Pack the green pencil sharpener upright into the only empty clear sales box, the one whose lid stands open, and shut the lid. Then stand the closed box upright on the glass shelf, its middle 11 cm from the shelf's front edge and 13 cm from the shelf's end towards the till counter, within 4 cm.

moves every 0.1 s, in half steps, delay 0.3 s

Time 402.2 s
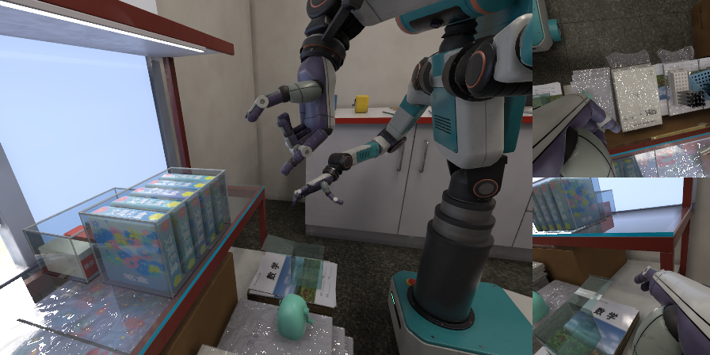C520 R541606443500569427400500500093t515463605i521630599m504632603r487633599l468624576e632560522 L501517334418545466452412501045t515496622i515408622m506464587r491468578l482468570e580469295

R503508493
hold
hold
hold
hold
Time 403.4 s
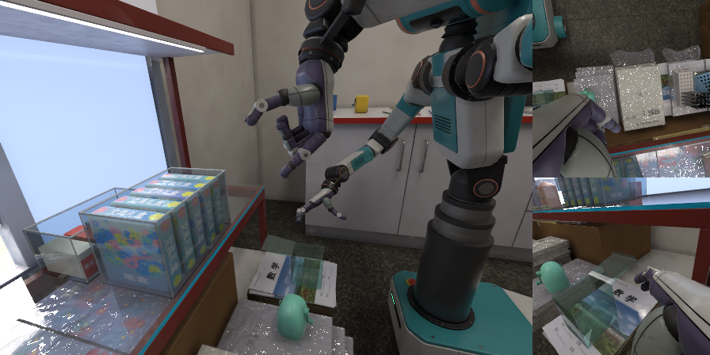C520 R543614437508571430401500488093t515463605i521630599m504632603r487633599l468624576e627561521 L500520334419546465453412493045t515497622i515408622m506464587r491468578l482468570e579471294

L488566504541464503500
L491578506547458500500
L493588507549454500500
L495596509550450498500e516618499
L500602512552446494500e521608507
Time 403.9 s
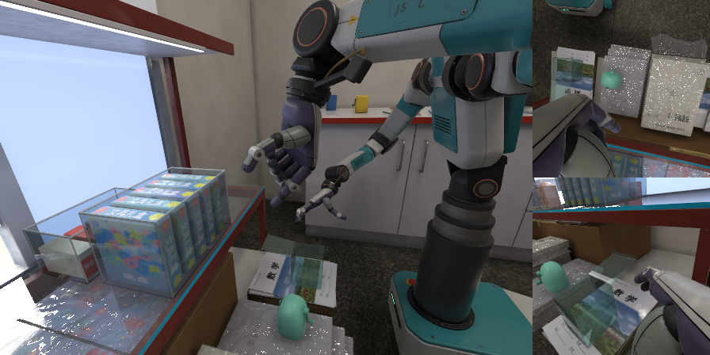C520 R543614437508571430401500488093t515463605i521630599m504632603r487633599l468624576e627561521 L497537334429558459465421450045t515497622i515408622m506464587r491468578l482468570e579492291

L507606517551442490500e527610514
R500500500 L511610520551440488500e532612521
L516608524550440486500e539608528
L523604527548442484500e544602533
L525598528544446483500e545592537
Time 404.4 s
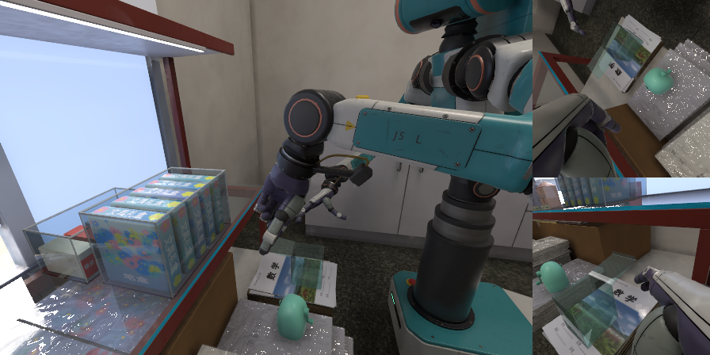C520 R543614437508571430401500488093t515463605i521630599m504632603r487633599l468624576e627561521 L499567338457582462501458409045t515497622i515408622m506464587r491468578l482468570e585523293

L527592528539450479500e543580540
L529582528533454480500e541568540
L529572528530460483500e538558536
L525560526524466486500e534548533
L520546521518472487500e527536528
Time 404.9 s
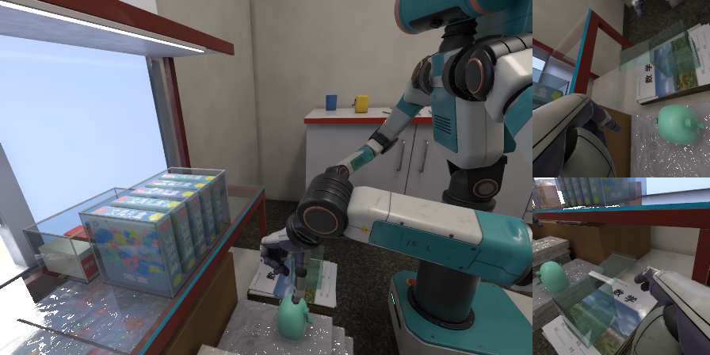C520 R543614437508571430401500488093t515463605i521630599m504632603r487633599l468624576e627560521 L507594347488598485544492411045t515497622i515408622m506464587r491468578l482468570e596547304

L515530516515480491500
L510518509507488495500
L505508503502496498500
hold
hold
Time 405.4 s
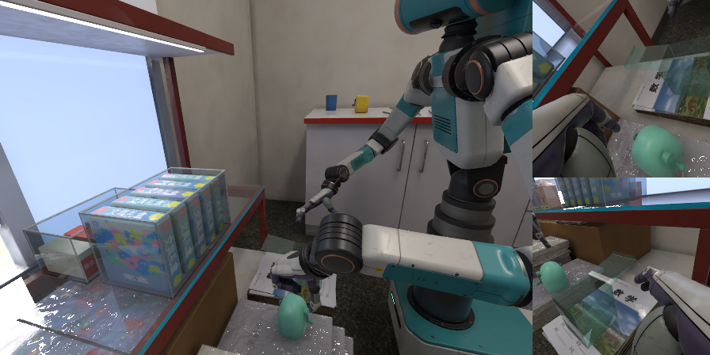C520 R543614437508571430401500488093t515463605i521630599m504632603r487633599l468624576e627561521 L512606353500600500564500423045t515497622i515408622m506464587r491468578l482468570e603556310

L495510507
L490522516
L486536527
L484546529
L487546522
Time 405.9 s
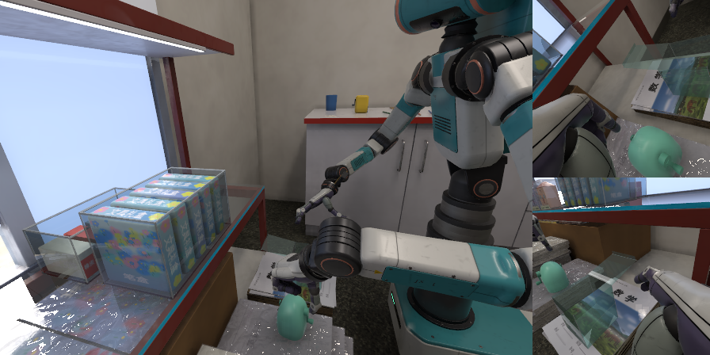C520 R543614437508571430401500488093t515463605i521630599m504632603r487633599l468624576e627561521 L511609354500600500564500423045t515497622i515408622m506464587r491468578l482468570e602557312

L494540511
L498532502
R500500500 L500524502502498500500
L500512502
hold
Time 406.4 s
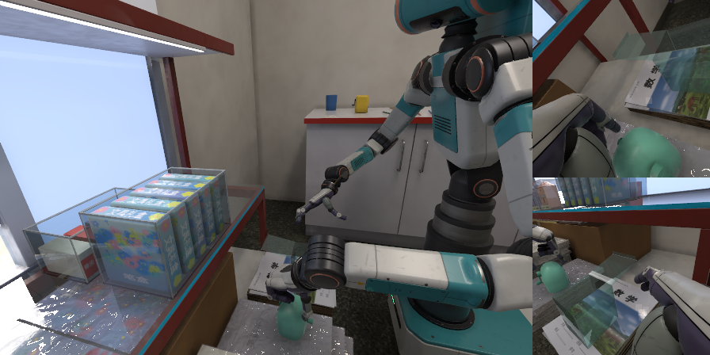C520 R543614437508571430401500488093t515463605i521630599m504632603r487633599l468624576e627561521 L508621359500600500564500423045t515497622i515408622m506464587r491468578l482468570e599562318

L500500500
hold
hold
R500498500
L502498498
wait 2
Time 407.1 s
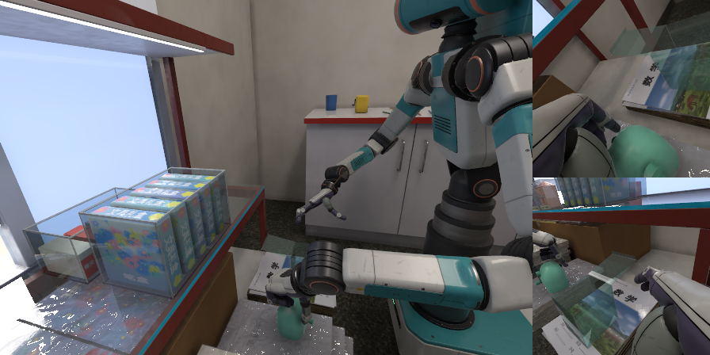C520 R543614437508571430401500488093t515463605i521630599m504632603r487633599l468624576e627561521 L508623359500600500564500423045t515497622i515408622m506464587r491468578l482468570e599563319

hold
Lt500495500i500503501
Lt500494500i500505501
hold
Li500505501
Li500505501
Li500505501
Lt500499500i500505500
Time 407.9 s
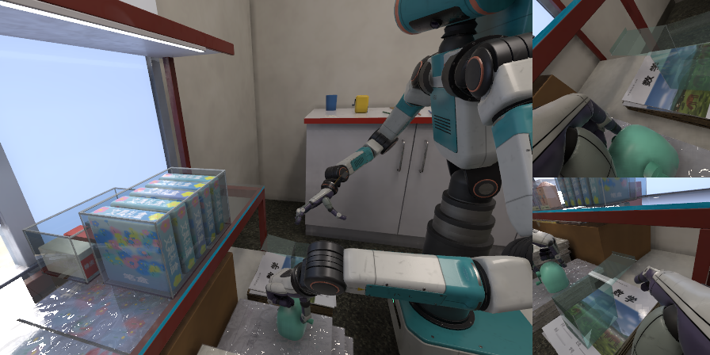C520 R543614437508571430401500488093t515463605i521630599m504632603r487633599l468624576e627561521 L508622359500600500564500424038t515491622i515413622m506464587r491468578l482468570e599563319

Lt500498500
Lt500497500i500498500
Lt500497500
Li500505500
Lt500492499i500515500m500501497r500501497l501500498
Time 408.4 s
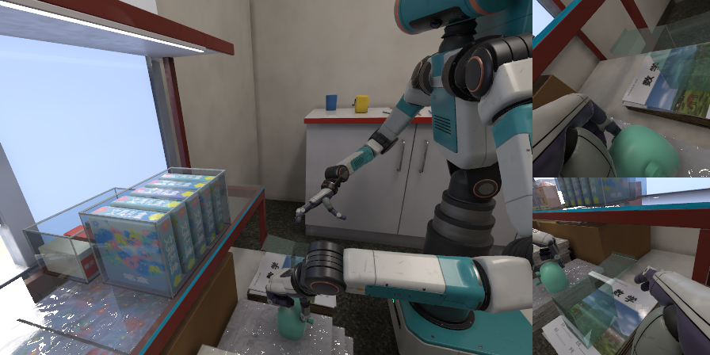C520 R543614437508571430401500488093t515463605i521630599m504632603r487633599l468624576e627561521 L508622359500600500564500424033t515489622i515419623m506464587r491468578l482468570e599563319

L502498500t501485497i501521498m500502496r500501496l501501496
Lt501482497i501520498m500502496r500501496l502501496
L500490498t501481497i502518498m500502496r500501496l502501496
L500476500t501480497i502518498m500502496r500501496l502500496
L499452504m500502496r500501496l501501496
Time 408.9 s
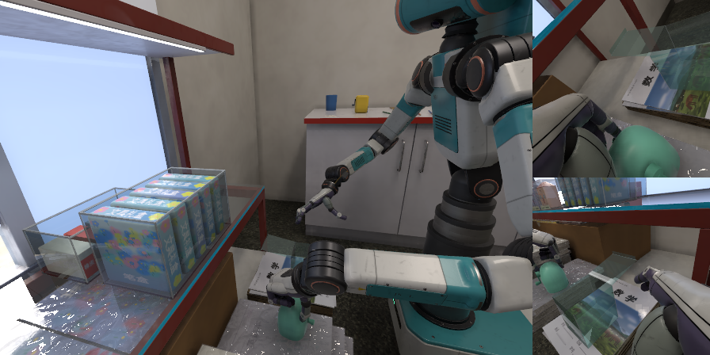C520 R543614437508571430401500488093t515463605i521630599m504632603r487633599l468624576e627561521 L509622359500600500564500423030t515488622i515422623m506465584r491469576l482468567e599563318

L501428508m500501496r500501496l501501496
L505416517m500501496r500501496l500501496e499486484
L511414529m501501496r500501496e498490490
L516424546500496500500m501501496r500501496l500500498
L521444567500492500500m500501496r500500496l500499498
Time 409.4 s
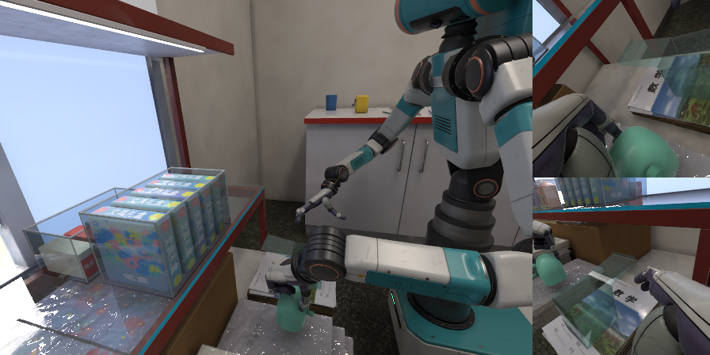C520 R543614437508571430401500488093t515463605i521630599m504632603r487633599l468624576e627561521 L508610360500600500565500424028t515487622i515422623m506468578r492470571l484470561e599559315

L528468585500492500500m500500497r500500496
L529484590500490500500
L530494594502488500500m500499498r500500496e499542557
L530498596502488500500e500546565
L529500590500490500500e500540565
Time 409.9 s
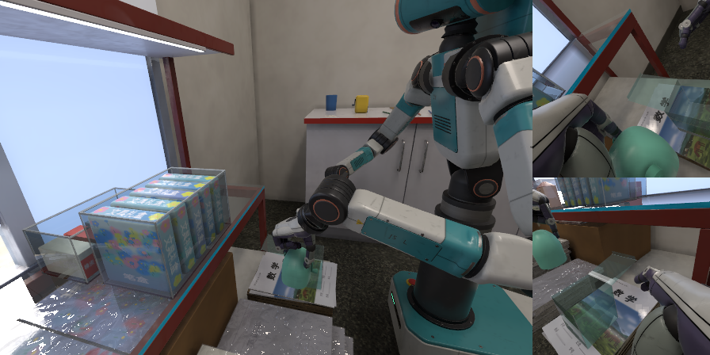C520 R543614437508571430401500488093t515463605i521630599m504632603r487633599l468624576e627561521 L514595377500600500569500427027t515487622i515422623m507469573r492471566l483469557e598563320

L525506579500492500500m500499498
L521512564
L513516544500498500500
L508514525
hold
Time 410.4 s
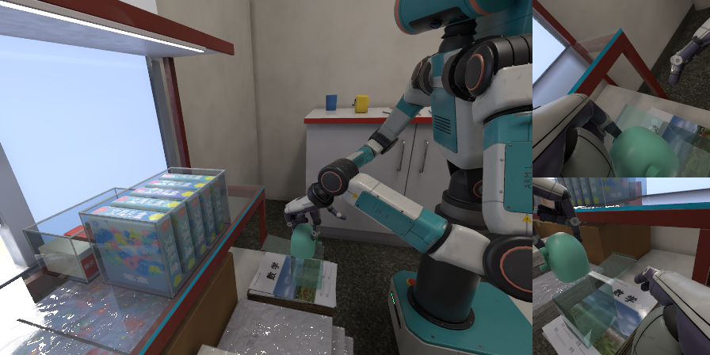C520 R543614437508571430401500488093t515463605i521630599m504632603r487633599l468624576e627561521 L521596401500600500575500434028t515487622i515422623m507468570r492471564l483469556e599573336

hold
hold
L500504498504500497500
L498512498505502493500
L498522498
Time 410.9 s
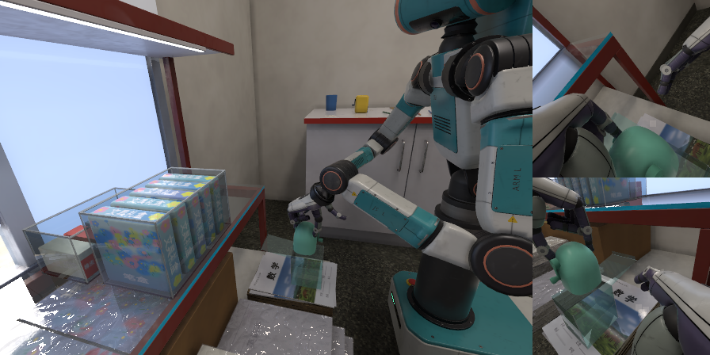C520 R543614437508571430401500488093t515463605i521630599m504632603r487633599l468624576e627561521 L523599406500600500576500435028t515487622i515422623m507467570r492471564l483469556e599574338

L500530500502500498500
L502534502
L500534500
L502534500
L502534500
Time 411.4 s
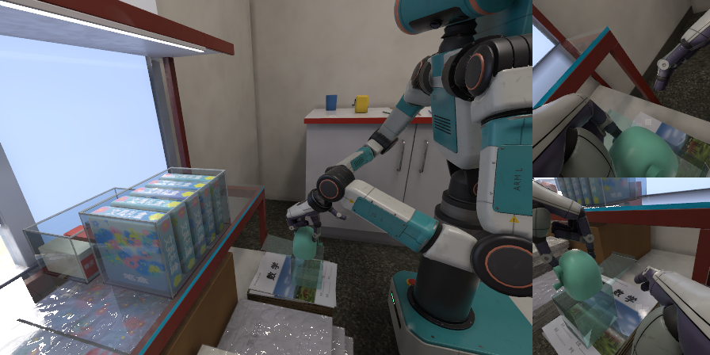C520 R543614437508571430401500488093t515463605i521630599m504632603r487633599l468624576e627561521 L523605406504600503575499434028t515487622i515422623m507467570r492471564l483469556e600574338

L502530500
L504526497
L504524497
L502524500
L500526500
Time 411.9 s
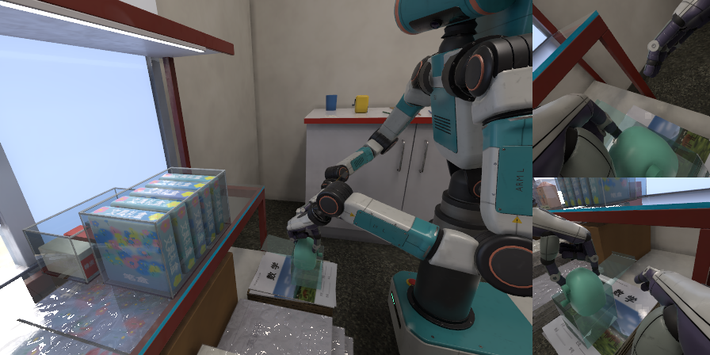C520 R543614437508571430401500488093t515463605i521630599m504632603r487633599l468624576e627561521 L523614406504600503575499434028t515487622i515422623m507467570r492471564l483469556e603575338

L500524500
L502526500
L502528500
L500526500
L500520500
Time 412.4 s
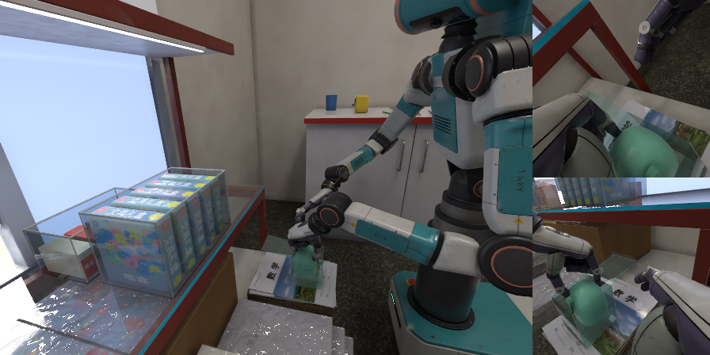C520 R543614437508571430401500488093t515463605i521630599m504632603r487633599l468624576e627561521 L523621406504600503575499434028t515487622i515422623m507467570r492471564l483469556e604575339

L500510500
hold
hold
Lt502485498i501514499r500500499
Lt500495500i500505500
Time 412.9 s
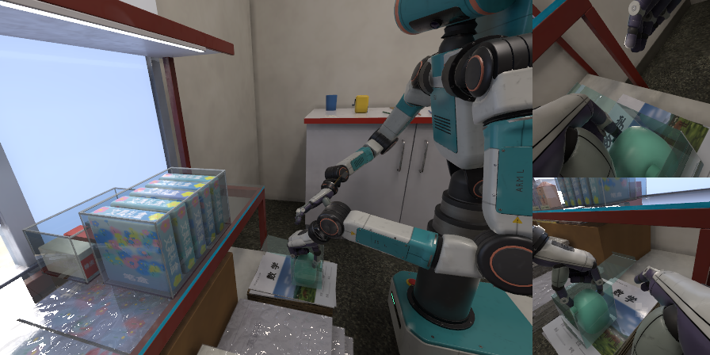C520 R543614437508571430401500488093t515463605i521630599m504632603r487633599l468624576e627561521 L523627406504600503575499434028t514487622i515422623m507467570r492471564l483469556e605575340

L502500498t500501500i500499500r499500500l500500499
Lr499500500l500500499
Lt500501500i500499500r500500499l500500501
Lt500501500i500499500r501500500l500500501
L500498500t500503500i500497500
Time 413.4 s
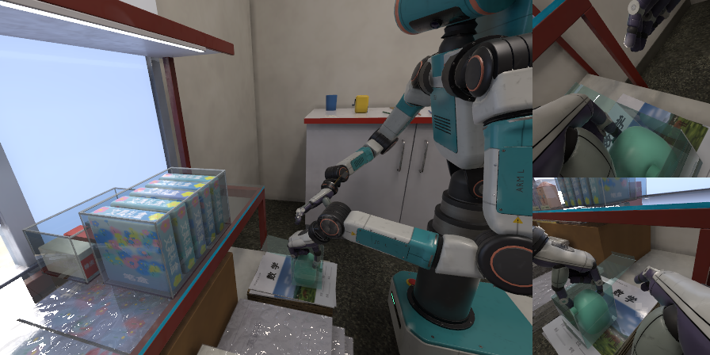C520 R543614437508571430401500488093t515463605i521630599m504632603r487633599l468624576e627561521 L523627406504600503575499434029t514488623i515421623m507467570r492471564l483469556e605575340

Lt500502500
Lt500501500i500497500
Lt500499500i500498500
L502496500
L502484498
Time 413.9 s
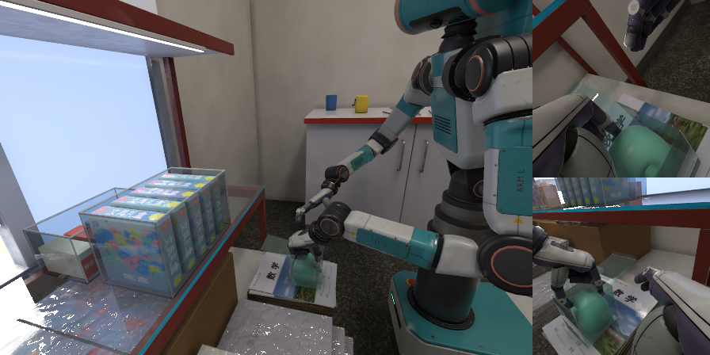C520 R543614437508571430401500488093t515463605i521630599m504632603r487633599l468624576e627561521 L523627406504600503575499434033t514491623i515418623m507467570r493471564l482469556e605575340

L502470498
L500458500
L500452502i500501500
L500444500i500499500m500499508r499500504l500500502e494498499
L500436498t501499500i500499500m500498509r499501505l501501506
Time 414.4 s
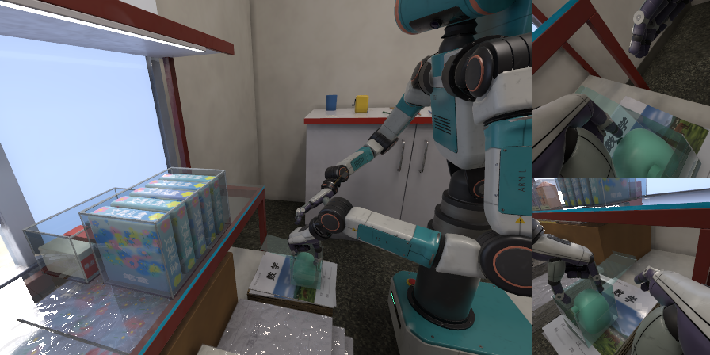C520 R543614437508571430401500488093t515463605i521630599m504632603r487633599l468624576e627561521 L524621405504600503575499434033t514490622i515417623m507467570r493471564l482469556e605575338

L498426488i500499500m500498509r499499509l501501508
L494424475m499498508r500499504l500500506
L488442449498500502500m499498507r500497506l500499504
L479464424m499499506r500498505l500499503
L477480411498500502500m500499503r500499503
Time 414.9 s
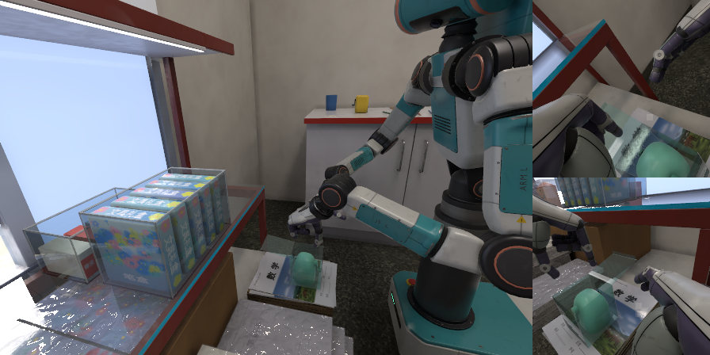C520 R543614437508571430401500488093t515463605i521630599m504632603r487633599l468624576e627561521 L523603403503600503576499435033t515489622i515416623m507465580r492471572l483470563e601573335

L477488409m500499502r499499503l499498506e507468446
L478492412498500502500e509470454
L479494422e508470460
L486494441498500502500m500500501e505476471
L490496461e503486481
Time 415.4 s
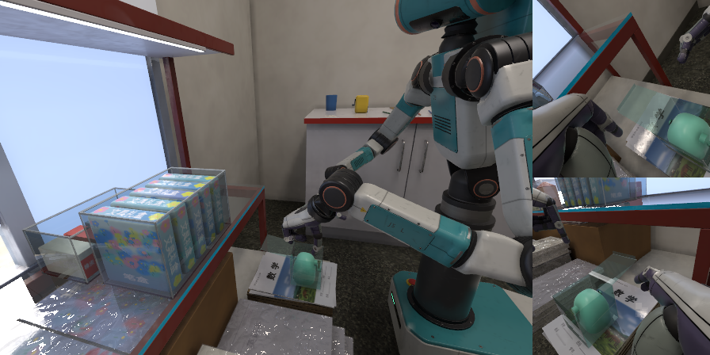C520 R543614437508571430401500488093t515463605i521630599m504632603r487633599l468624576e627561521 L517597380501600501576500434034t515489622i515416623m506464586r491469578l482468569e602564320

L495498481498500500500
L499498494
hold
hold
hold
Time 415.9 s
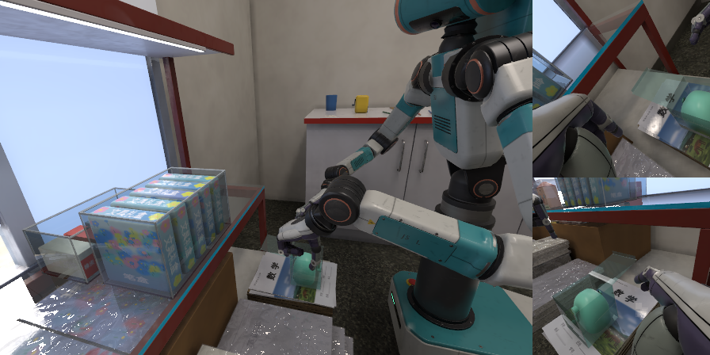C520 R543614437508571430401500488093t515463605i521630599m504632603r487633599l468624576e627561521 L515596370500600500575500434034t515489622i515416623m506464587r491468579l482467570e603561315

hold
hold
L500500502
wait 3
R487510494
R469522487
R450534478500502500500
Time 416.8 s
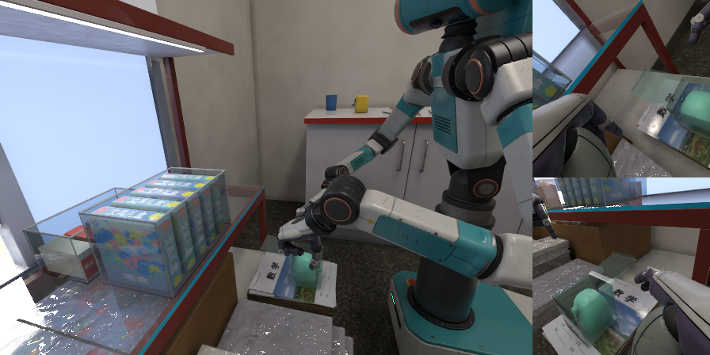C520 R543614437508571430401500488093t515463605i521630599m504632603r487633599l468624576e627561521 L515596370500600500575500434034t515489622i515416623m506464587r491468579l482467570e603561316

R433544473500504500500
R424550468500506500500
R423548464500506500500
R434536458
R448518456
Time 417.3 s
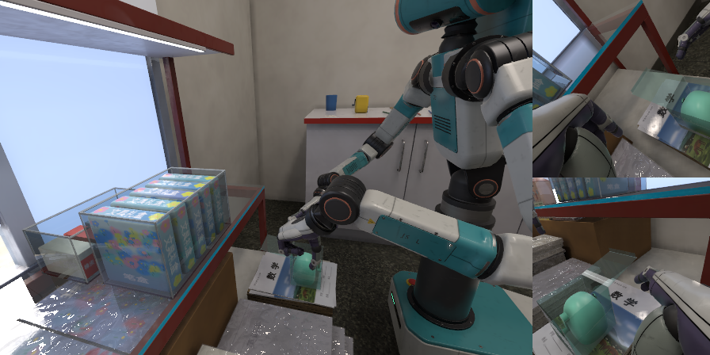C520 R530623432507571430401500489093t515463605i521630599m504632603r487633599l468624576e613566510 L515596370500600500575500434034t515489622i515416623m506464587r491468579l482467570e603561316

R469490460
R489464469
R511446480 L500498500
R526440488
R539446490
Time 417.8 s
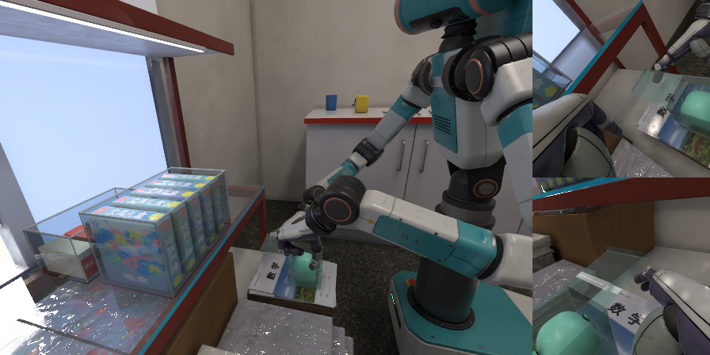C520 R517627421506570429400500491093t515463605i521630599m504632603r487633599l468624576e603568499 L515596370500600500575500434034t515489622i515416623m506464587r491468579l482467570e603561316

R550456484
R557468478
R561476474
R560480470500500500500
R560482468
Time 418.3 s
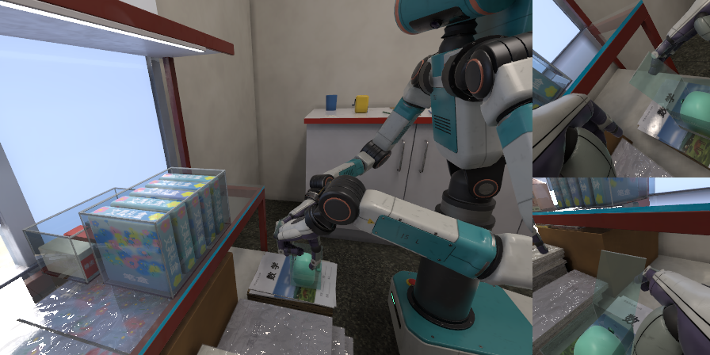C520 R526614416506571430400500492093t515463605i521630599m504632603r487633599l468624576e615572501 L514596370500600500575500434034t515489622i515416623m506464587r491468579l482467570e603561316

R561486466
R561492464e546510482
R557502462e543510479
R553512463e541510475
R540524471
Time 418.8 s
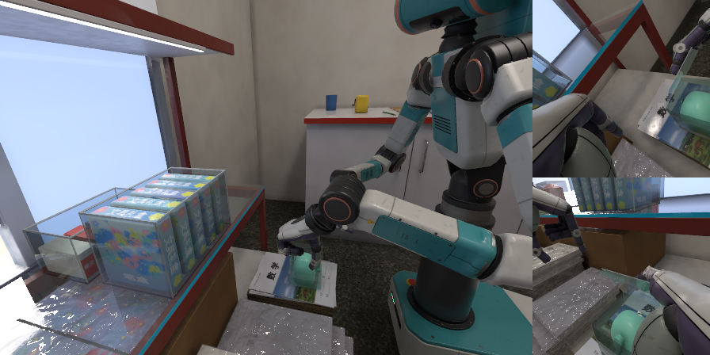C520 R543609408505571430400500492093t515463605i521630599m504632603r487633599l468624576e629576496 L514596370500600500575500434034t515489622i515416623m506464587r491468579l482467570e603561316

R524530484
R513528492
R508522497
R504512499
hold
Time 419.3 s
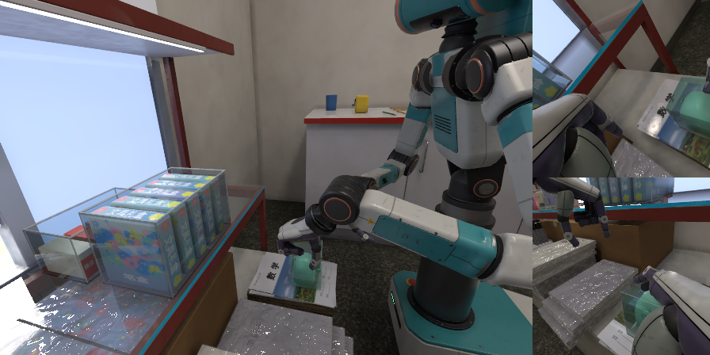C520 R554614401506571430400500492093t515463605i521630599m504632603r487633599l468624576e637577491 L514596370500600500575500434034t515489622i515416623m506464587r491468579l482467570e603561316

hold
R500500500
R500498500t500501501i500497502m500499502r500497502l501499502
R495486505t500505503i500494505m500495505r500494505l501496506
R487474510500502500500t500509506i500491508m500492508r500491508l502494509
R467472524502506498500t500509508i500489509m500489508r500489509l503492510
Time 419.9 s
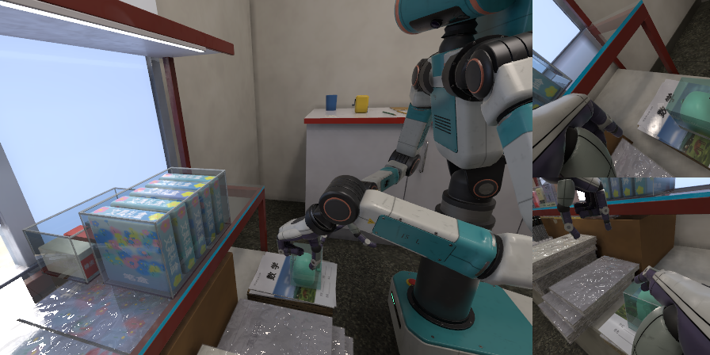C520 R554617401506571430400500492093t515463605i521630600m504632603r487632600l468624577e637577491 L514596370500600500575500434034t515489622i515416623m506464587r491468579l482467570e603561316

R447476537501512496500t500509508i500496504m500494505r500495504l502496505
R434488543501518496500t500503504i500496503m500494504r500496504l501495505
R427498548503522495500t500504502i500497502r500497503
R425502549505522495500t500503502i500498501m500499500
R426506545505520495500t500510505i500495502m500498500r500498501
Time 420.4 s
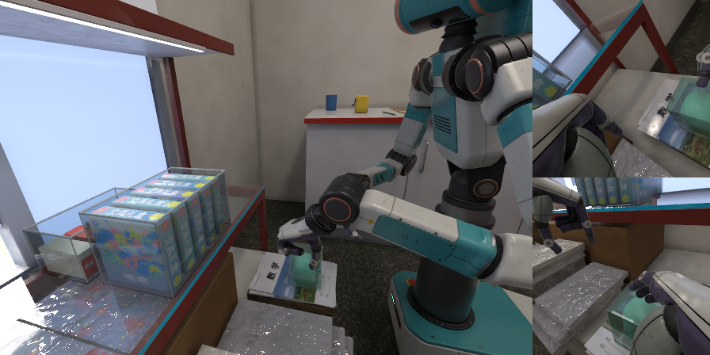C520 R543611408501571430400502501093t515474614i521620609m504621613r487621609l471616587e633577492 L514596370500600500575500434034t515489622i515416623m506464587r491468579l482467570e603561316

R443522522503516495500t500499500i500499501m500499501
R463538496502510498500t500501500m500500501e477506471
R482544479502506500500t500507503i500496502m500498501e487506470
R495542472t500498499i500501500m500500501
R500534474t500497498
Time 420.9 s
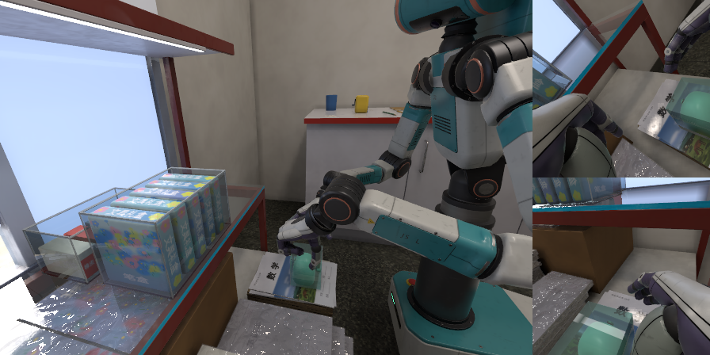C520 R526616416494574433402507517093t515478617i521616611m504618614r488618611l471613589e624578486 L515596370500600500575500434034t515489622i515416623m506464587r491468579l482467570e603561316

R499528480i500503499m500501500
R500514490
R501504496
hold
hold
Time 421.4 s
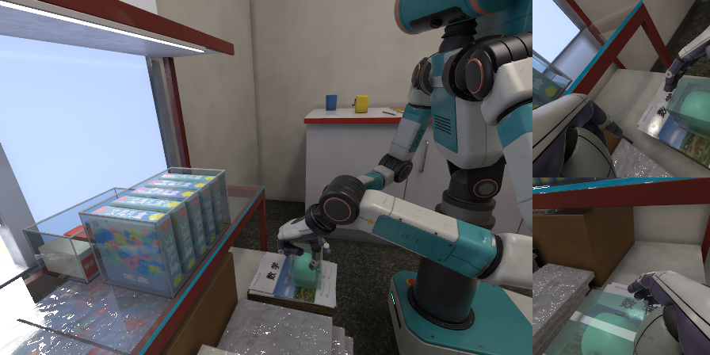C520 R525625410493574433402506518093t515477615i521617611m504618615r488618611l471613590e623579480 L514596370500600500575500434034t515489622i515416623m506464587r491468579l482467570e603561316

Ri500497502m500498501r500499501
Ri500494504m500495504r500495503l501497503
hold
Ri500494503m500495503r500495503l500496503
Ri500494503m500494503r500496503l500495504
Ri500495503m500494503
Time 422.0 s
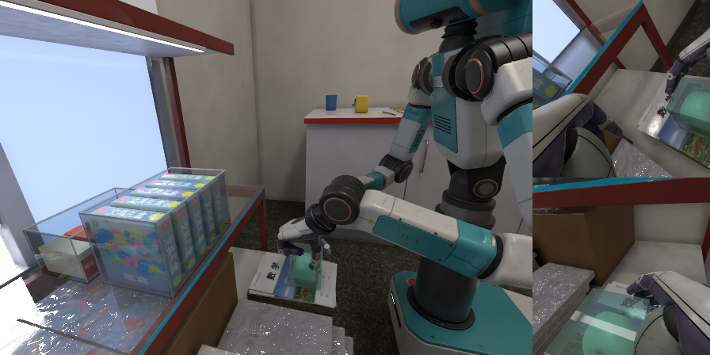C520 R525625410493574433402506518093t516477615i521612614m504614618r488615614l472611591e623579480 L514596370500600500575500434034t515489622i515416623m506464587r491468579l482467570e603561316

Rm500495503r500496502l500495504
Ri500496502m500496502r500495503l500496503
Ri500495502m500495502r500495503l500494504
Rm500495501r500496502l500495503
Ri500501500r500494501l500496502
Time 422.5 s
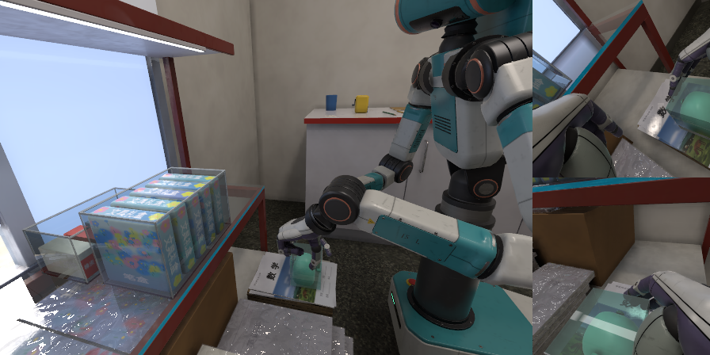C520 R525625410493574433402506518093t516477615i521605618m504607622r488609617l471604597e623579480 L514596370500600500575500434034t515489622i515416623m506464587r491468579l482467570e603561316

Ri500502499m500495500r500494500l500497502
Ri500502499m500495500r500495500l500499500
Rm500495500r500496500l500501500
Rm500495500r500495500l501500500
Rm500499500l501497502
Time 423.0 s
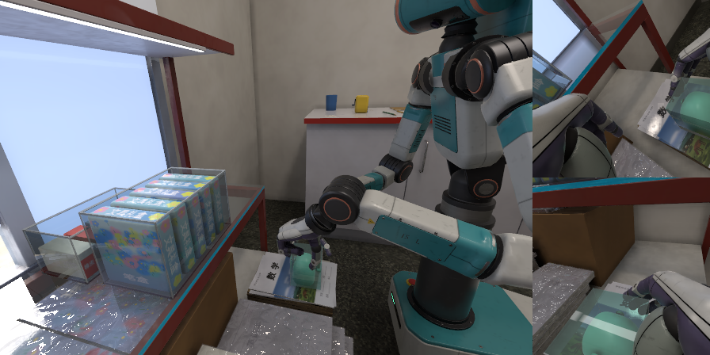C520 R525625410493574433402506518093t516477615i521605618m504600623r488600619l471598600e623579480 L514596370500600500575500434034t515489622i515416623m506464587r491468579l482467570e603561316

Rt500510504i500495501m500497500r500499500
Rt500522507i500490503m500494501r500498500l500498501
Rt501530508i500485504m500490501r500497501
R500498500t500523505m500488501r500493501
R500496502t497522502i499483504m500482499r500491501l500498501
R500482500r500492501l500496502
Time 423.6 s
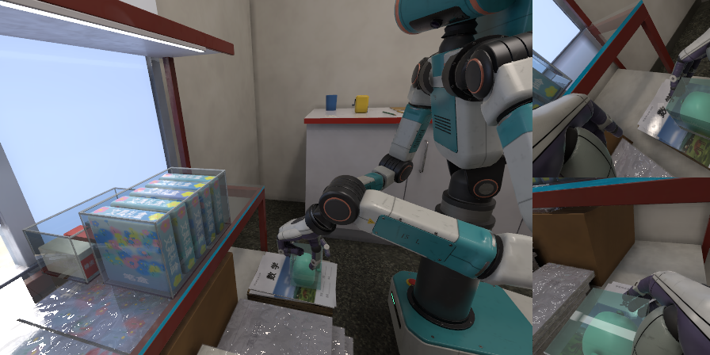C520 R525625410493574433402506518093t517488620i521601619m504598623r488598619l472596601e623579480 L515596370500600500575500434034t515489622i515416623m506464587r491468579l482467570e603561316

R498464500t496521501
R494438503m501485499r501493501
R489418508
R486404510
R486398510t497520501
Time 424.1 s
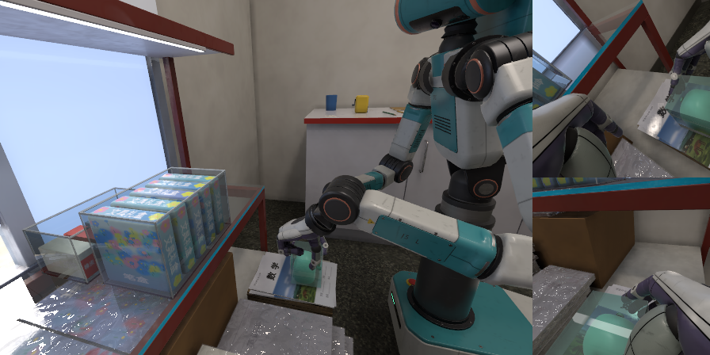C520 R525619410493574433402507518092t516491621i521600620m503595623r487595620l472592603e623579481 L514596370500600500575500434034t515489622i515416623m506464587r491468579l482467570e603561316

R486396510e464490516
R485396509e455486520
R486396510e443478534
R486396510e438474530
R480398513t497519501i499482503m502485499r501492501e438474516
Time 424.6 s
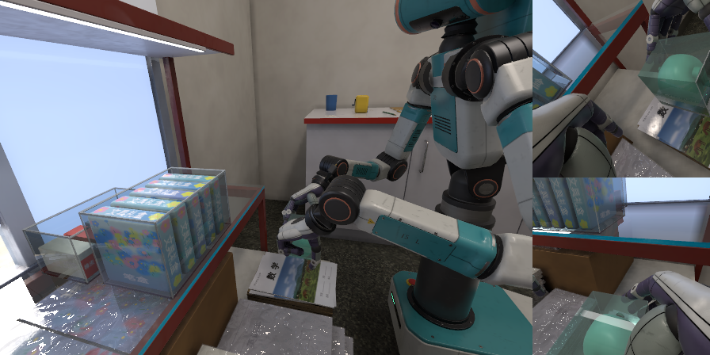C520 R521593413492574433402506518092t515491621i521600620m503595623r487596620l472592603e615577484 L514596370500600500575500434034t515489622i515416623m506464587r491468579l482467570e603561316

R472402515e436472506
R457412523e427458522
R442422530e423446537
R428440540500502500500e432448529
R418460544t497518501i499485503m501484499r501491501e444456515
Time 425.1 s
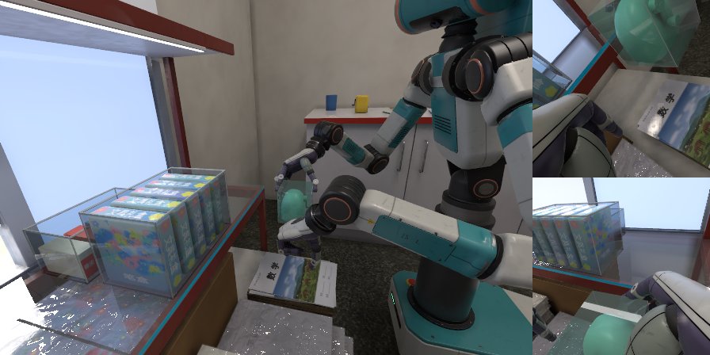C520 R515565416493574433402506518091t515491621i521599621m504595623r487596620l472592603e597568490 L514596370500600500575500434034t515489622i515416623m506464587r491468579l482467570e603561316

R412478547
R408492547
R410500545e458456513
R408502547500504502500e456448517
R407502552e456450505
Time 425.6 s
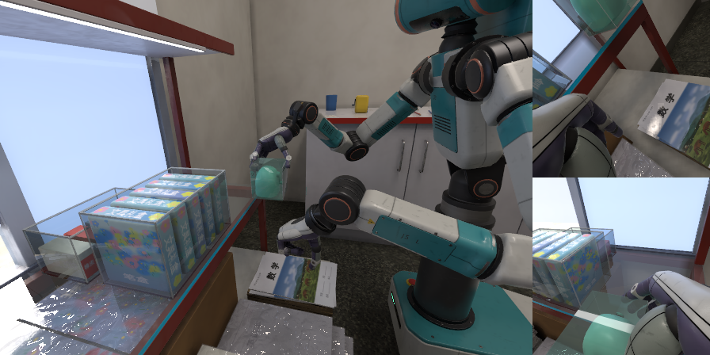C520 R493554428493574433402507518092t515490621i521600620m504595623r487595620l472592603e581556494 L514596370500600500575500434034t515489622i515416623m506464587r491468579l482467570e603561316

R410504547e458456489
R417508540e460460480
R429514534e464462478
R449518523500502500500
R467518511t499518501i499483503
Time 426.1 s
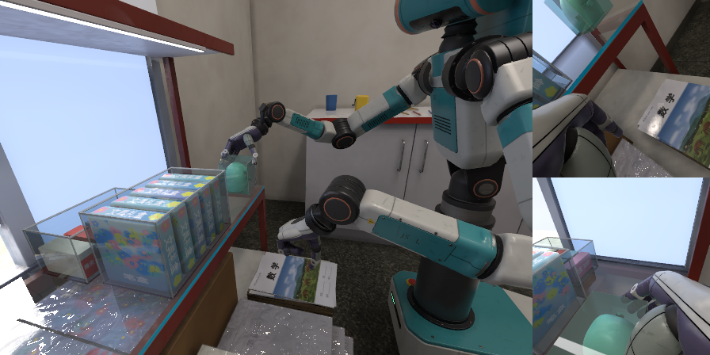C520 R468555440492574433402507519092t515490621i521600620m504595623r487595620l472592603e569542494 L514596370500600500575500434034t515489622i515416623m506464587r491468579l482467570e603561316

R485512505500502502500
hold
hold
hold
R500510500
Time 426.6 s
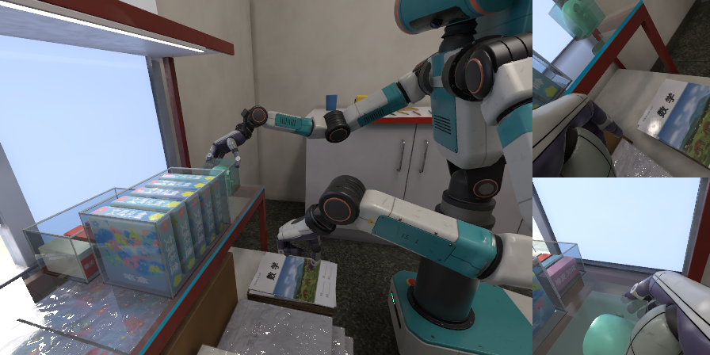C520 R457559444491574433402507520092t515490621i521599620m504595623r487595620l472592603e565538490 L514596370500600500575500434034t515489622i515416623m506464587r491468579l482467570e603561316

R500518500
R502522500
R502518500
R502514500
R500510500
